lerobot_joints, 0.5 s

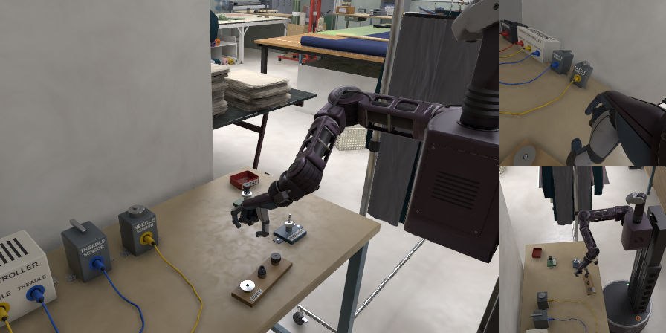R joints 92 6 -113 110 -144 64 -55, 441 152 118, 0 34 -94, 99 11 4, 28, tips 13 11 91, 13 68 91, 5 36 63, -9 34 55, -18 33 49. Torso joints 720. Base. Camera -49 740 667, 57 -69 -44, -76 -64 2
{"j1.pos": 91.8, "j2.pos": 6.2, "j3.pos": -113.3, "j4.pos": 110.3, "j5.pos": -144.1, "j6.pos": 64.1, "j7.pos": -55.0, "grip.pos": 35, "thumb_x.pos": 13.0, "thumb_y.pos": 11.0, "thumb_z.pos": 90.6, "index_x.pos": 12.9, "index_y.pos": 67.8, "index_z.pos": 91.5, "middle_x.pos": 5.2, "middle_y.pos": 36.3, "middle_z.pos": 62.7, "ring_x.pos": -8.7, "ring_y.pos": 34.3, "ring_z.pos": 55.0, "little_x.pos": -18.4, "little_y.pos": 33.3, "little_z.pos": 49.4, "t1.pos": 720.2, "forward.pos": 0.0, "left.pos": 0.0, "turn_left.pos": 0.0}

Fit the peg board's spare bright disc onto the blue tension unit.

{"j1.pos": 78.9, "j2.pos": -2.3, "j3.pos": -110.6, "j4.pos": 103.6, "j5.pos": -149.5, "j6.pos": 67.1, "j7.pos": -60.4, "grip.pos": 35, "thumb_x.pos": 12.8, "thumb_y.pos": 10.4, "thumb_z.pos": 90.6, "index_x.pos": 13.1, "index_y.pos": 68.2, "index_z.pos": 91.6, "middle_x.pos": 5.2, "middle_y.pos": 36.3, "middle_z.pos": 61.9, "ring_x.pos": -8.7, "ring_y.pos": 34.2, "ring_z.pos": 55.0, "little_x.pos": -17.9, "little_y.pos": 33.2, "little_z.pos": 48.7, "t1.pos": 718.9, "forward.pos": 0.0, "left.pos": -0.1, "turn_left.pos": 0.0}
